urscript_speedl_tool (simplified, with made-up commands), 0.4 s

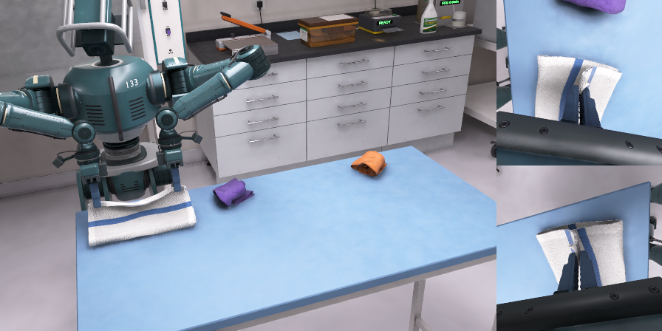R -475 726 1241, 6 98 -21, -27 22 94, 5. L -252 724 1309, 6 98 -20, 27 -21 -94, 4. Base. Camera 1648, -2 45 89, 100 5 0

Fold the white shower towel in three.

right: speedl(in_tool([-0.001, 0.099, 0.080, 0.01, 0.00, 0.00]), a=5)
right: rq_move(222)
left: speedl(in_tool([-0.001, -0.099, 0.080, -0.01, -0.01, 0.00]), a=5)
left: rq_move(211)
set_base([0.000, 0.000, 0.000])
